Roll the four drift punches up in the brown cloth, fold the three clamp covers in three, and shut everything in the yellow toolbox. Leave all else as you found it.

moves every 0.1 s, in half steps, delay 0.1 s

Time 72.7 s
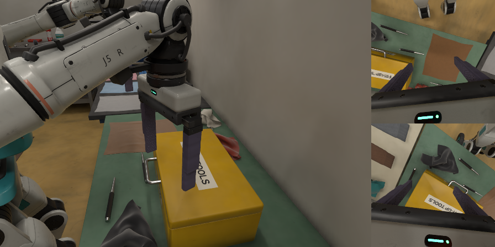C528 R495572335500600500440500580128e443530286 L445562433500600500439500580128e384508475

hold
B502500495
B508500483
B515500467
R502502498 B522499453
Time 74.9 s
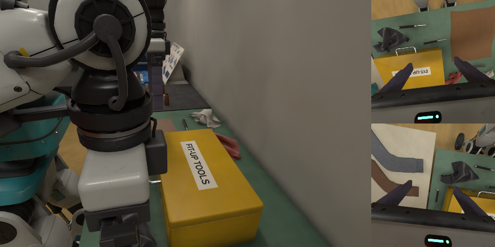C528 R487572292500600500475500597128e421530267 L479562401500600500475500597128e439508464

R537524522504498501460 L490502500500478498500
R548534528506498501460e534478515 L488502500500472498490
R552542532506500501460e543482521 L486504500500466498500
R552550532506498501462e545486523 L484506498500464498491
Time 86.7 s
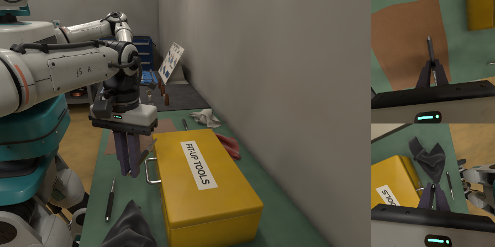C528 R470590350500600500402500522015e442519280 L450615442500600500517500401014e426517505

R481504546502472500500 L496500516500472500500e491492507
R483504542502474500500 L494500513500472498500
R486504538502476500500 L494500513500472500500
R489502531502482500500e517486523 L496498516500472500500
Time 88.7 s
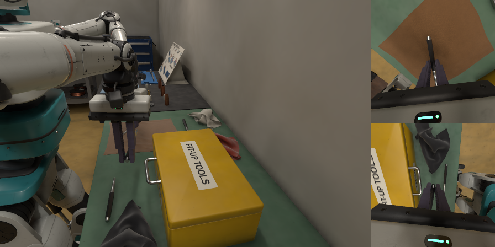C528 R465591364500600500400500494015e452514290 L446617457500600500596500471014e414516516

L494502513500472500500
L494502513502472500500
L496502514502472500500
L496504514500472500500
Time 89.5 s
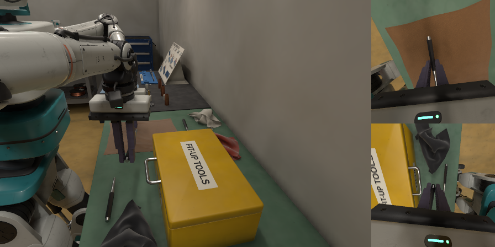C528 R465591364500600500400500494015e452514290 L443621463500600500599500516014e410519520

L499532506500488498500e495542509
L498520502500496500500e500528502
L500512500e500514502
L500508500e502504498
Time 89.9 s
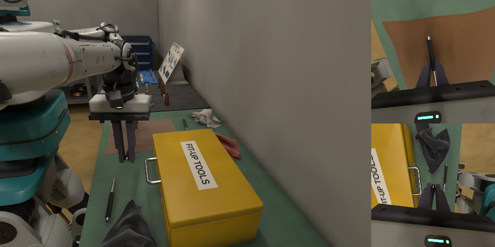C528 R465591364500600500400500494015e452514290 L443628464500600500597500524014e409528523

hold
L500500500
hold
hold
L500500500500500500510
L500500500500500500506
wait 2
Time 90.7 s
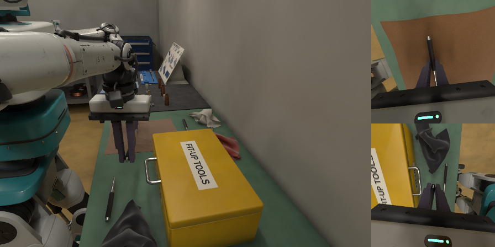C528 R465591364500600500400500494015e452514290 L443629464500600500597500524014e409529522

hold
hold
hold
hold
R496502512500498500500 L500490500
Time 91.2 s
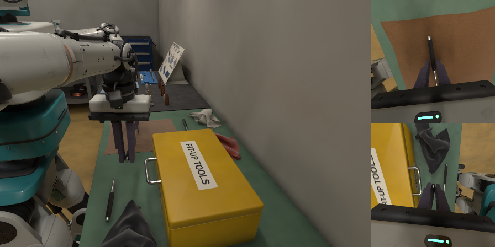C528 R465591364500600500400500494015e452514290 L443629464500600500597500524020e409529522

R494504523500496500500 L500478500500500500503
R492508535502494500500 L500466502
R489510545502492500500 L500458502500500500504
R486512552502492500500 L500458500
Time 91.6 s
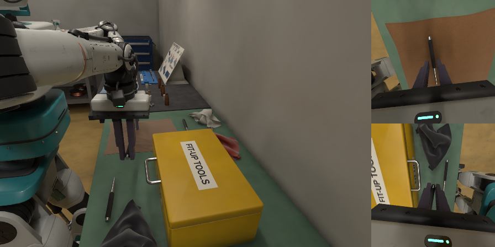C528 R464593370499600500401499490015e455514295 L443623464500600500597500524024e407527523

R485514558502492500500 L503462505
R487516561502492498500e531490563 L517464519
R487516559502492498500 L535466534500500500505
R485516558502494500500 L553470547500502500500
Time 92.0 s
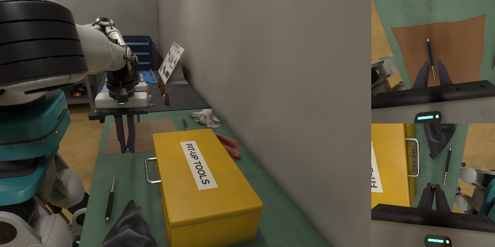C528 R460596382500600500401500484015e463512308 L446614467500600500597500524030e404523524

R485518558502496500500 L566474557e496486499
R487518559502496500500 L575478564500502500500
R487516559502496500500 L579482563500504500500
R485518558502496500500 L577490554
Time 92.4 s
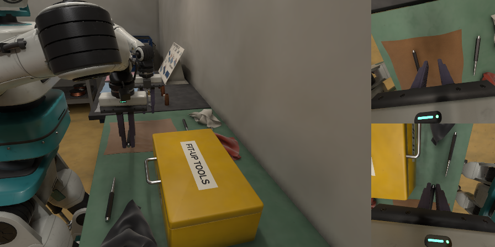C528 R457600395500600500402500480015e469512322 L461609480500600500597500522029e403521525

R485522558502496500500e512508569 L572496546502502498503
R485522560e507506570 L571504539502502498500
R485522560502498500500 L571512535
R485524560502496500500 L572520533500504498500
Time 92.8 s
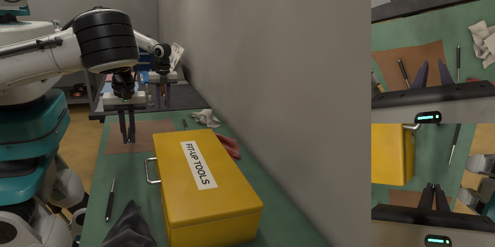C528 R454605409500600500402500478015e471514338 L477609490499600500598501521029e410522521

R485524560 L570524531500504498503
R485524556 L566528529
R487524555 L561530524502502498500
R488524551 L548526516
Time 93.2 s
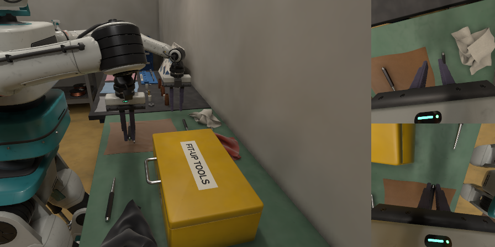C528 R451611422500600500403500477015e472519352 L492614497499600499598501519032e420527513

R489524547502498500500e490514549 L533520509
R488524541 L517512505
R490522537
R493520531 L502500500
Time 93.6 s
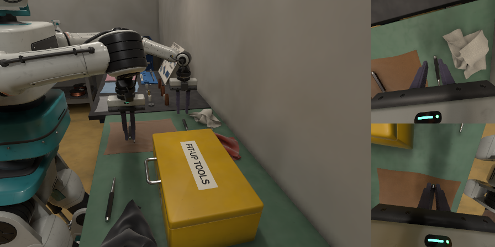C528 R448617432499600500403499476015e470523364 L498618499500600500598500518032e426532507

R494518525
R495514519
R496510512
R499504506
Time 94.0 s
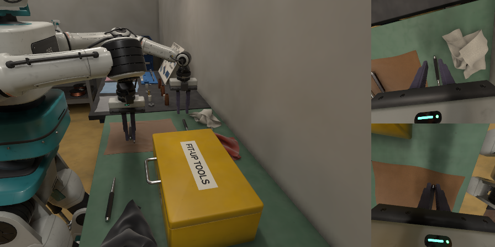C528 R447621437499600500403499476015e468527369 L499618499500600500598500518032e426532507

R500500502
hold
hold
R500504500 L502508500
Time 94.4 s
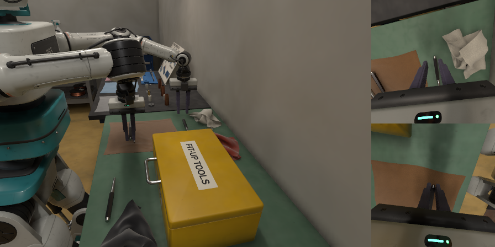C528 R446621437500600500403500476015e468527370 L499618499500600500598500518032e426532507

R500508500500500500500 L504516501500500500497
R498514502 L506524501
R498516502 L508528503
R498516502 L506530501
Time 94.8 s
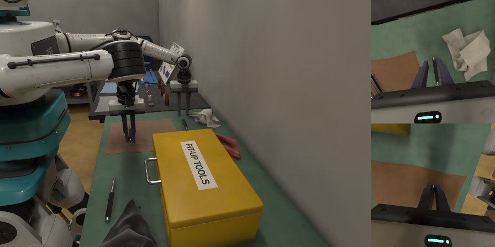C528 R446624438500600500403500476015e468528371 L500622499500600500598500518029e427534506

R498516502 L504526501
R500514500 L502522500
R500512500 L500518500
R500510500 L500516500
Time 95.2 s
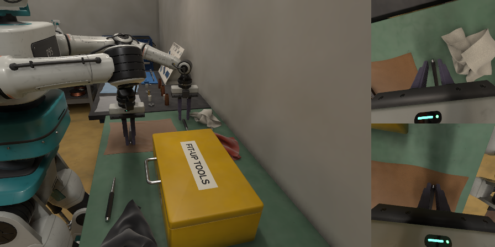C528 R446627438500600500403500476015e467531372 L500627499500600500598500518029e429538504

R500508500 L500512502
L500506500
R500500502 L500502500
hold
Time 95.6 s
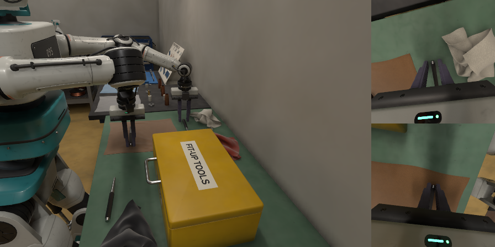C528 R446629438500600500403500476015e467532372 L500629499500600500598500518029e429539504

hold
hold
R500500500500500500510 L500500500500500500470
R500500500500500500506
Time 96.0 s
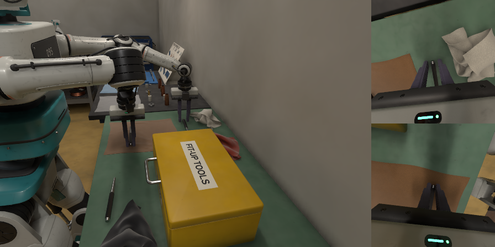C528 R446629438500600500403500476015e467532372 L500629499500600500598500518029e429539504

hold
hold
hold
hold
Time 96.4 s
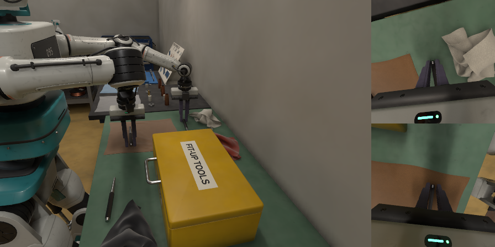C528 R446629438500600500403500476021e467532372 L500629499500600500598500518015e429539504

hold
hold
R500490500 L500490500
R500478498 L498478500
R500466498e501474494 L496466499
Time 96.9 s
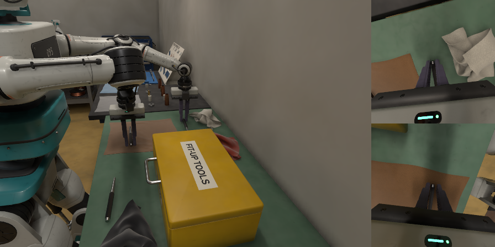C528 R446627438500600500403500476021e467532372 L500628499500600501598500518014e429539504

R501460496500500500503 L490462496
R501462494 L479468493
R500468488500500500504 L463476488
R501474470 L444480483498498500500e461470543
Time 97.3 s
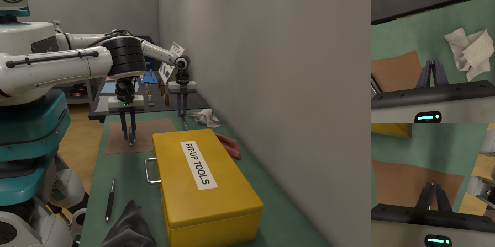C528 R446619437500600500403500476022e468526370 L497621498500600501598500518014e426534508

R502478450 L428484479e450468547
R505480430498502500500 L419486475498496502500e449476545
R505484414498502500504 L419490473e452480537
R505486402500502502500 L423496476498498502500
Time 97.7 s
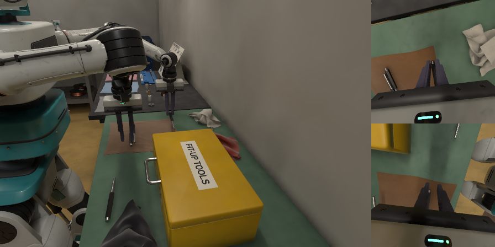C528 R447614424500600500403500476029e470521360 L481618493501600501598499520014e415527518

R504488393500502502500 L428500479500498502500
R506490394498502500500e500480399 L428502479500496502500
R506494394498504500500e489480401 L429504477498496502500
R505498400 L430508479
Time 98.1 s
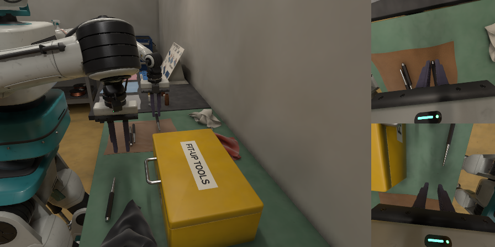C528 R448611401500600501402500478029e472517337 L464618488501600501597499522014e405525524

R505500404498502502500 L432510479500498502500
R509504402 L442512481
R510508396 L452514486498498502500
R508512394498502500500e446510390 L465518491
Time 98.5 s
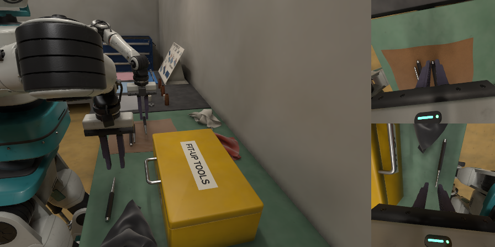C528 R450612379500600501402500480029e467517313 L450621484500600501597500524014e397526528

R508514398e435518395 L479520493
R509516406498502500500e427542398 L488524496500500500500
R507520416e423554407 L496524499
R504522436498502500500e437546436 L498520500
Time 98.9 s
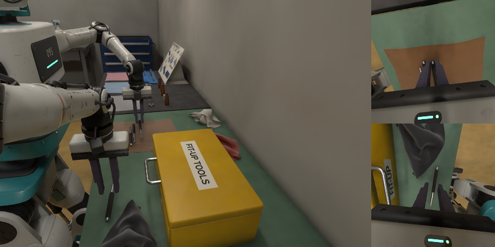C528 R451615357500600501402500481029e452523287 L446626483500600500597500524014e395528529

R503524456 L500516500
R502530474 L500510500
R500538486 L500504500
R499538494e504522501
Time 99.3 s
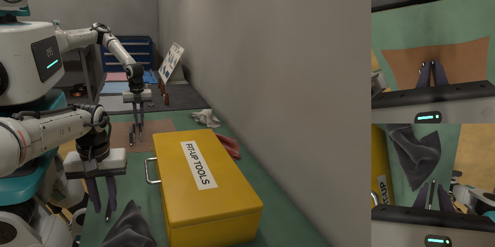C528 R452621348500600500402500482029e441530277 L446629483500600500597500524014e396529529

R500532498e506522503 L500500500
R500524500
R500516500
R500512500
